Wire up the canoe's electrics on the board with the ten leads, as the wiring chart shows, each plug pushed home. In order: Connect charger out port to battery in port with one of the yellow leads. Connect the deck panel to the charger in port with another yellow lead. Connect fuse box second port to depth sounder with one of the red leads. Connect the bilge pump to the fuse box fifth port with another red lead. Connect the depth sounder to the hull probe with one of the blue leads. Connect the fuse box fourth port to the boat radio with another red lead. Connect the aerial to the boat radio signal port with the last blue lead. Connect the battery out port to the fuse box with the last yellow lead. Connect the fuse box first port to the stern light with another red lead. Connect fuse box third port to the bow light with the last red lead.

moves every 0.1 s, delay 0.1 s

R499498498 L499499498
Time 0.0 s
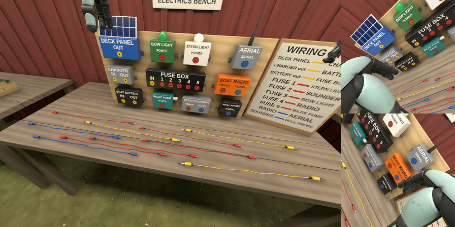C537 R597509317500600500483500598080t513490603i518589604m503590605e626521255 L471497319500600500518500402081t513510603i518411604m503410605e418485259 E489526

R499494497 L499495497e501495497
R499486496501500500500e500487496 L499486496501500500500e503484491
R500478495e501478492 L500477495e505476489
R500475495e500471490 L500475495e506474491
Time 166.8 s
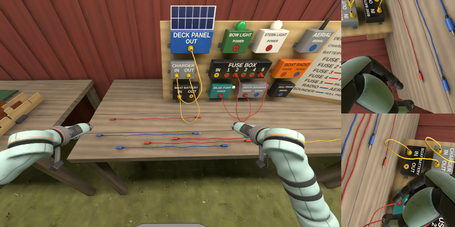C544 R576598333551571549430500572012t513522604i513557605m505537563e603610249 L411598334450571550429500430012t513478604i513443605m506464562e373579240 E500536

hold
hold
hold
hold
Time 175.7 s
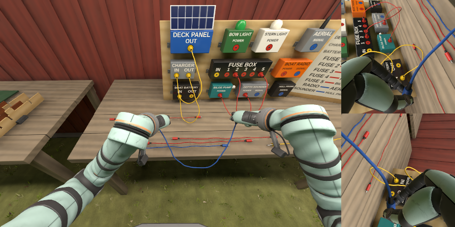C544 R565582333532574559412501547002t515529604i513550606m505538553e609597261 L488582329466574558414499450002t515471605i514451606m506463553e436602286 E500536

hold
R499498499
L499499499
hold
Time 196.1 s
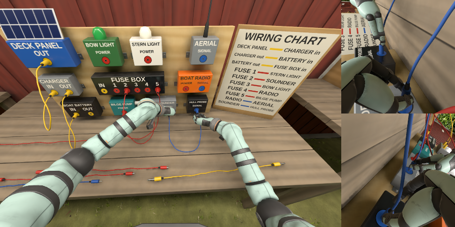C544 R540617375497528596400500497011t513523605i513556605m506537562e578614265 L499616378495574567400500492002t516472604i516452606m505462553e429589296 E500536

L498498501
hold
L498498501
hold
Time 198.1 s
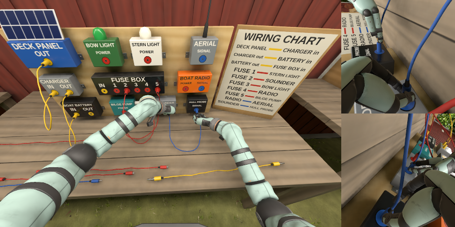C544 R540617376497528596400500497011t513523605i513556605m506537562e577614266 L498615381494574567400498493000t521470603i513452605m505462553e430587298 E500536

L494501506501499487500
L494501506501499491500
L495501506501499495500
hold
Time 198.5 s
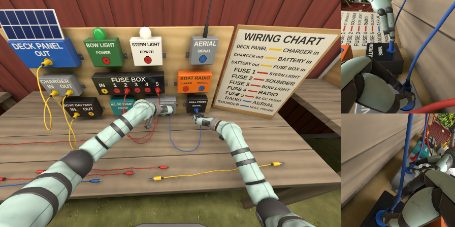C544 R540617376497528596400500497011t513523605i513556605m506537562e577614266 L498615381508573567402518493000t521470603i513452605m505462553e427591295 E500536

hold
L496501506500499504500
L497501506500499508500
L497501506500499512500
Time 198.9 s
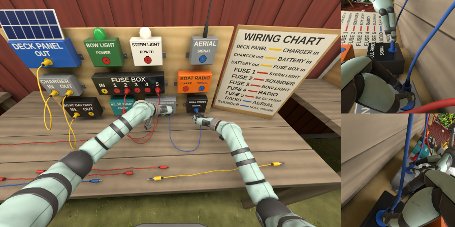C544 R540617376497528596400500497011t513523605i513556605m506537562e577614266 L498615381508573567402517493000t521470603i513452605m505462553e427591295 E500536

L497501507500499515500
L497501507499499517500
L497501506499499516500
L496500505500499510500
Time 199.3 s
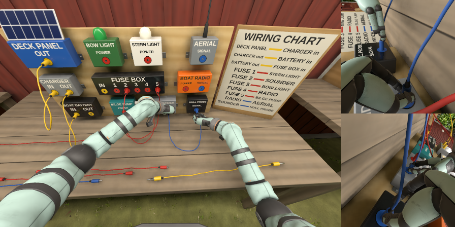C544 R540617376497528596400500497011t513523605i513556605m506537562e577614266 L498615382493574567400497493001t520470603i513452605m505462553e430586299 E500536

hold
L494500505501499494500
L493501505501499487500
L493501505501499484500
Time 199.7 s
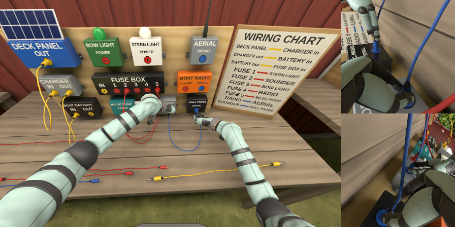C544 R540617376497528596400500497011t513523605i513556605m506537562e577614266 L498615382490573567401492493001t520471604i513452605m505462553e431585299 E500536

L494501505501499484500
L494501505501499487500
R499500500 L495501506501499490500
hold
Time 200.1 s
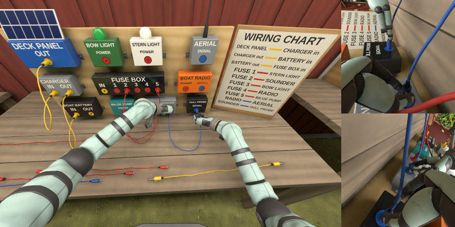C544 R540617376497528596400500497011t513523605i513556605m506537562e577614266 L498615382506574567401515493001t520471604i513452605m505462553e427590296 E500536

L496501505
hold
hold
L497501506500499503500
L497501506500499508500
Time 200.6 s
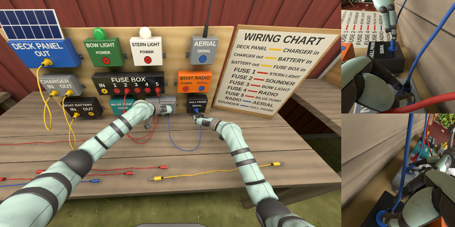C544 R540617376497528596400500497011t513523605i513556605m506537562e577614266 L498615382509573568402519493001t520471604i513452605m505462553e427590295 E500536

L498500506500499512500
L498500507500499515500
L498501507500499514500
L497501506500499511500
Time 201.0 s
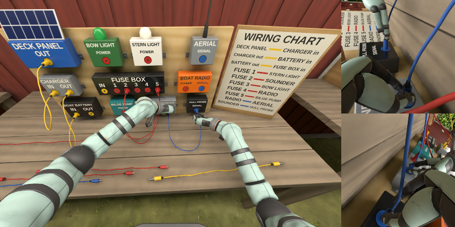C544 R540617376497528596400500497011t513523605i513556605m506537562e577614266 L498615383498574567400503493001t521471604i514453605m505462553e429587298 E500536

L496501506
hold
L495501506
L495501506500499501500
hold
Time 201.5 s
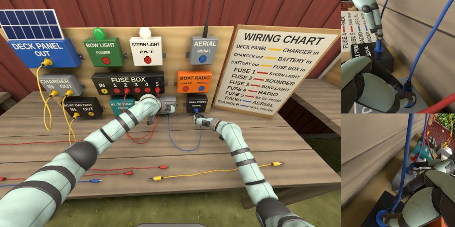C544 R540617376497528596400500497011t513523605i513556605m506537562e577614266 L498615383491573567400494493001t521471604i514453604m505462553e431585300 E500536

hold
L495501505t497477490i505523489
L495501504500499499500t498492497i501508497
L496501502500499498500t500501500i500499500
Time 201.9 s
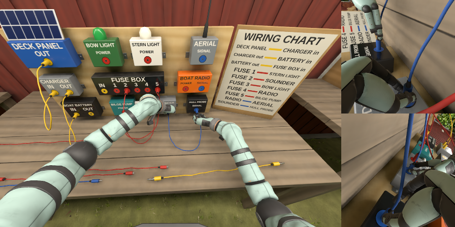C544 R540617376497528596400500497011t513523605i513556605m506537562e577614266 L498615382491574567400494493001t522471604i514453605m505462553e431585300 E500536

L497501500501500497500t500501500
L497500498501500497500t500502500i500499500
L498499495500500497500t500502500i500499500
L499497494500500498500t499505500i500497499m500500501
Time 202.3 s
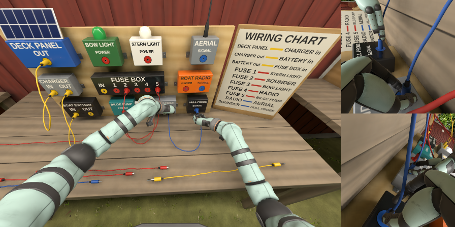C544 R540617375497528596400500497011t513523605i513556605m506537562e577614264 L498615381494574567400499492005t522473604i513449605m505462553e430586297 E500536

R500497498 L500494492t495504501i500496500m500500502
R500496496 L500491489501499499500t493503501i499495500m500501506
R501495492500501500500 L500489485t494501500i500497500m500501504
R503492484499503501500e498506488 L498487479500498500500t496500500i500499500m500501506
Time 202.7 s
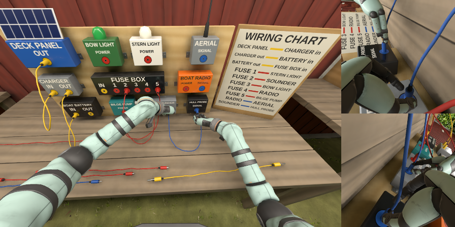C544 R540617374497528596400500497011t513523605i513556605m506537562e578614264 L498613377495573568400501492011t516478605i513444605m505463556e427588296 E500536

R505488475497504501500e498508481 L497486473500496500500
R506484466496506501500e499510475 L495487466500495500500t498500500m500500504
R507482462496508502500e497511472 L493487462500494500500
R507483465495509502500e492510475 L491486460500492501500e491516485
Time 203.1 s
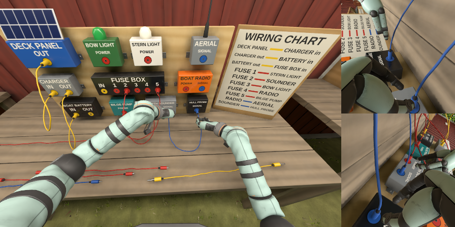C544 R543612362504532595400498505011t513523605i513556605m506537562e578618255 L496608365491573567401501486011t513477604i513444605m505464561e422591292 E500536

R507485470494510502500e495506481 L490484458500491501500
R507488477493511503500e499503487 L488481457500490500500
R507490482493512503500e499502493 L487479456500489500500
R506491485492512503500e498501497 L484480458500489501500
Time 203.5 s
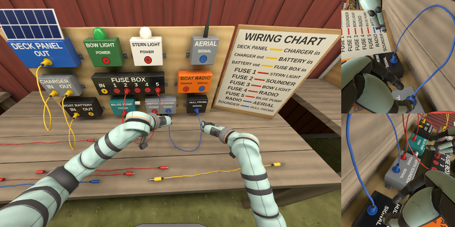C544 R546607350517541589402496521011t513523605i513556605m506537562e576621246 L491601347481573566404501472011t513477604i513444605m505464562e418598285 E500536

R505492486493512503500e499500499 L480482462500489501500
R505492487494511502500e499500501 L473486471500490501500
R505493488494510502500e495501502 L465492480500491501500
R504493490494509502500e497500503 L456497489500492501500
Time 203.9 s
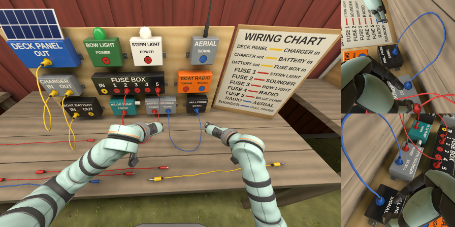C544 R549604344530551580408495538011t513523605i513556605m506537562e575622245 L480594333471572563409501458011t513477604i513444605m505464562e415602280 E500536

R503494491495509502500e501499504 L451500496500492501500
R504494491495508502500e499499504 L449502499500493501500
R504494490495508502500e499499505 L448503500500493501500
R504494490495508501500e502498506 L448502500501493501500
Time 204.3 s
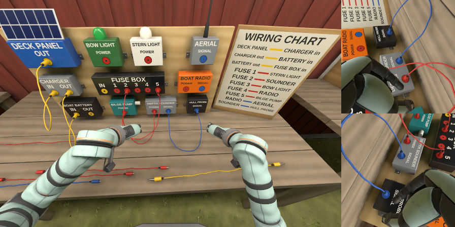C544 R552602340538559572414495550011t513523605i513556605m506537562e575622246 L459595331464572559415500448011t513477604i513444605m505464562e401601270 E500536

R505494491495507501500e499499506 L449503499501493501500
R505494491496507502500e499499507 L449502499500493500500e473490466
R504494491496508502500e501499508 L449502500500493500500
R504494491495508502500e497499508 L449502500501493501500
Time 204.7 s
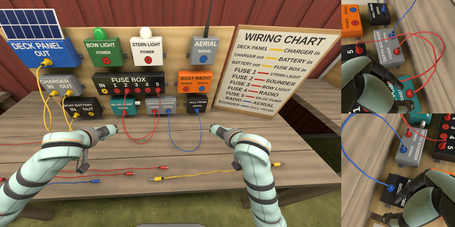C544 R554600336544564563420497560011t513523605i513556605m506537562e575621248 L436596331458572556420500440011t513477604i513444605m505464562e386596255 E500536

R505494491495508502500e496498508 L450502500501493501500
R505495492496507501500e497498507 L455502500500493501500
R504496493496506501500e498498507 L463501499500494501500
R503496495497504501500e500498506 L474500499501496501500
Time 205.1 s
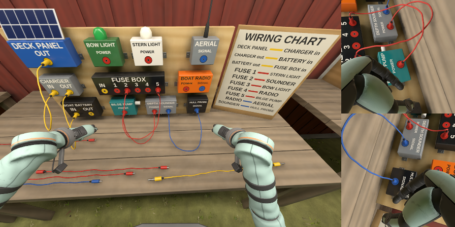C544 R556599333549569553427499569011t513523605i513556605m506537562e574620252 L414598332452571552427500432011t513477604i513444605m505464562e379592241 E500536

R502497496499503501500e503498504 L484500499
L493499499500499500500
L498498499500499500500
hold
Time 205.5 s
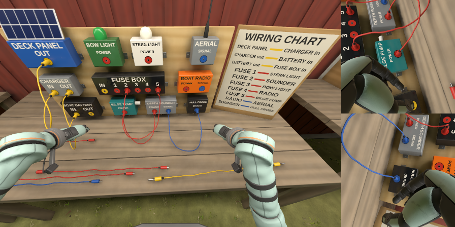C544 R556598331550571550430500571011t513523605i513556605m506537562e575620253 L408598332451571551429500430011t513477604i513444605m505464562e377590236 E500536

hold
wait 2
R502499499 L502498500
R503499499
L502499499
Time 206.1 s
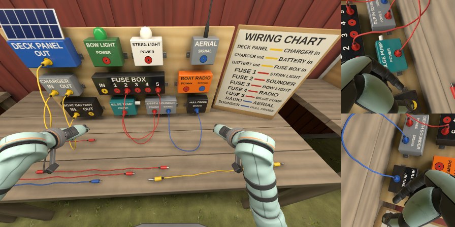C544 R556598331550571550430500571011t513523605i513556605m506537562e575620253 L408598332451571551429500430011t513477604i513444605m505464562e377590236 E500536

hold
hold
hold
B500502500
B499507500
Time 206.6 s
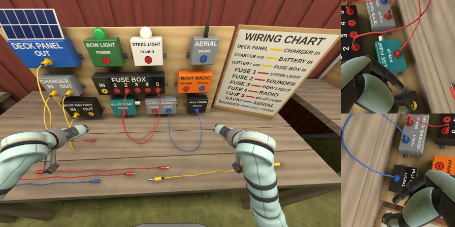C544 R557598331550571550430500571011t513523605i513556605m506537562e575620253 L408598332451571551429500430011t513477604i513444605m505464562e377590236 E500536

R500498499 B498514500
B498522500
B497529499
B496536499
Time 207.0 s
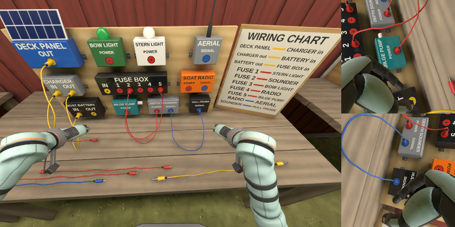C544 R556598331550571550430499571011t513523605i513556605m506537562e574620253 L408598332450571551429500430011t513477604i513444605m505464562e375590236 E500536

L498499499 B495543500
B495548500
B494553500
B494558500
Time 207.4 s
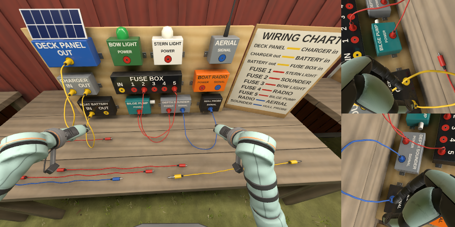C544 R556598331550571550430500571011t513523605i513556605m506537562e575620253 L408598332450571551429500430011t513477604i513444605m505464562e376590236 E500536

B494563499
B493566499
B492568500
B492569500
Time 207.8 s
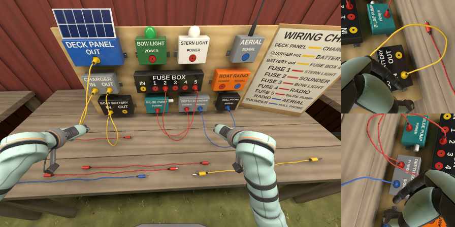C544 R557598331550571550430500571011t513523605i513556605m506537562e575620253 L408598332451571550429500430011t513477604i513444605m505464562e377590236 E500536

B493570499
B493570499
B493569499
B493567500
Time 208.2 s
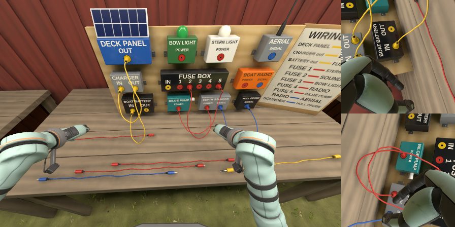C544 R557598331550571550430500571011t513523605i513556605m506537562e575620253 L408598332451571551429500430011t513477604i513444605m505464562e377590236 E500536

B493565500
B493562499
B494558499
B494553500
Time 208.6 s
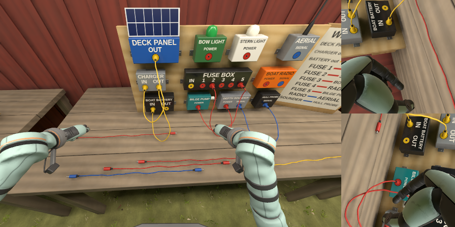C544 R557598331550571550430500571011t513523605i513556605m506537562e576620253 L408598332451571551429501430011t513477604i513444605m505464562e378590236 E500536

B495547500
B496541500
B496535500
B497528500
